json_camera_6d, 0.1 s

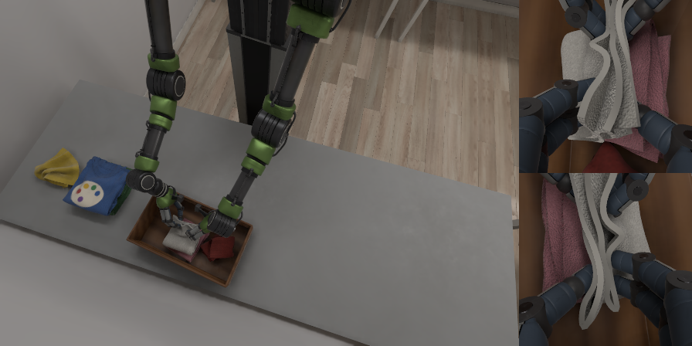R -328 199 965, 23 91 35, -34 42 -84, 7, tips 0 -13 147, 12 12 147, -12 10 147. L -262 231 954, -74 44 51, 34 -42 84, 8, tips 0 14 145, 12 -12 146, -12 -11 146. Base. Camera 1835, 1 -34 -94
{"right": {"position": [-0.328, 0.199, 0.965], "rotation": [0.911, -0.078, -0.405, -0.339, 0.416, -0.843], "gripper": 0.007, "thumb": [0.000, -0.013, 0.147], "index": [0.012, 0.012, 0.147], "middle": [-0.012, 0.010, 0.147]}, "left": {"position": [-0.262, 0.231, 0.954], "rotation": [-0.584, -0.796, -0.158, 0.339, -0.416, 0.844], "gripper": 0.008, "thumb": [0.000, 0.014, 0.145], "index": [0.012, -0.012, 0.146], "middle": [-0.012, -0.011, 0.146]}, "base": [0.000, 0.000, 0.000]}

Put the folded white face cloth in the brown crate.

{"right": {"position": [-0.327, 0.199, 0.970], "rotation": [0.907, -0.084, -0.414, -0.336, 0.449, -0.828], "gripper": 0.000, "thumb": [0.000, 0.002, 0.140], "index": [0.012, 0.002, 0.144], "middle": [-0.012, -0.001, 0.143]}, "left": {"position": [-0.260, 0.230, 0.959], "rotation": [-0.599, -0.781, -0.177, 0.339, -0.447, 0.828], "gripper": 0.000, "thumb": [0.000, 0.004, 0.141], "index": [0.012, -0.005, 0.144], "middle": [-0.012, -0.005, 0.143]}, "base": [0.000, 0.000, 0.000]}
